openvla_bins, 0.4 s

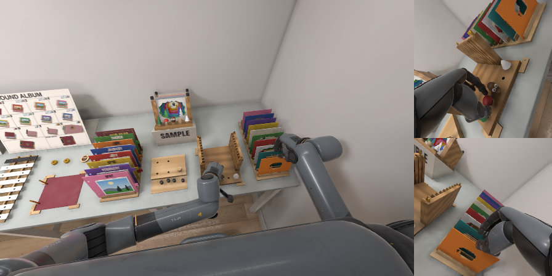R 308 61 700, 0 57 82, -14 -81 57, 13, tips 17 32 124, 25 62 125, 6 62 125, -13 40 67. L 32 181 762, -13 49 86, -36 79 -50, 14, tips 16 -25 123, 25 -65 125, 6 -45 64, -13 -42 57. Base. Head -8 55. Camera 776, 0 -57 -82

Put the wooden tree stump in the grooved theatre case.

128 128 128 128 128 128 34 128 128 128 128 128 128 128 128 128 128 128 128 120 125 87 125 131 123 47 128 129 128 128 125 128 128 128 133 128 129 133 128 128 128 128 128
